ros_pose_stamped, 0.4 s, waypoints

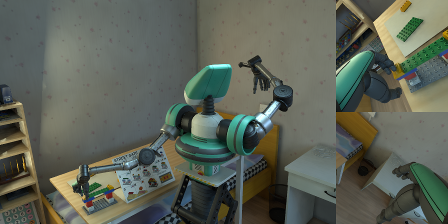R 529 -21 602, 0 0 -100, 100 0 0, 96, tips 15 -12 123, 21 106 124, 4 106 125, -13 107 122, -28 104 102. L -484 499 116, 2 -1 -100, -14 -99 1, 39, tips 15 -20 125, 24 -73 125, 6 -74 125, -10 -40 66, -21 -39 60. Base. Camera -1094 -799 971, 68 68 -27, 69 -72 -4
right_pose: {position: {x: 0.5289, y: -0.0207, z: 0.6016}, orientation: {x: -0.707, y: -0.707, z: 0.002, w: 0.001}}
right_gripper: {position: 0.0960}
right_thumb: {thumb_x: 0.0150, thumb_y: -0.0120, thumb_z: 0.1231}
right_index: {index_x: 0.0211, index_y: 0.1056, index_z: 0.1242}
right_middle: {middle_x: 0.0040, middle_y: 0.1063, middle_z: 0.1253}
right_ring: {ring_x: -0.0125, ring_y: 0.1067, ring_z: 0.1216}
right_little: {little_x: -0.0281, little_y: 0.1044, little_z: 0.1022}
left_pose: {position: {x: -0.4840, y: 0.4993, z: 0.1161}, orientation: {x: 0.997, y: -0.072, z: 0.010, w: 0.005}}
left_gripper: {position: 0.0387}
left_thumb: {thumb_x: 0.0149, thumb_y: -0.0196, thumb_z: 0.1246}
left_index: {index_x: 0.0240, index_y: -0.0727, index_z: 0.1246}
left_middle: {middle_x: 0.0058, middle_y: -0.0738, middle_z: 0.1253}
left_ring: {ring_x: -0.0099, ring_y: -0.0398, ring_z: 0.0659}
left_little: {little_x: -0.0214, little_y: -0.0390, little_z: 0.0596}
base: {forward: 0.0000, left: 0.0000, turn_left: 0.000}

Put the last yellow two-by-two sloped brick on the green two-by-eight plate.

right_pose: {position: {x: 0.5320, y: -0.0238, z: 0.5995}, orientation: {x: -0.707, y: -0.707, z: 0.002, w: 0.003}}
left_pose: {position: {x: -0.4868, y: 0.4962, z: 0.0988}, orientation: {x: 0.997, y: -0.072, z: 0.011, w: 0.009}}
left_gripper: {position: 0.0390}
left_thumb: {thumb_x: 0.0150, thumb_y: -0.0196, thumb_z: 0.1247}
left_index: {index_x: 0.0240, index_y: -0.0740, index_z: 0.1250}
left_middle: {middle_x: 0.0058, middle_y: -0.0734, middle_z: 0.1253}
left_ring: {ring_x: -0.0100, ring_y: -0.0403, ring_z: 0.0657}
left_little: {little_x: -0.0208, little_y: -0.0391, little_z: 0.0591}
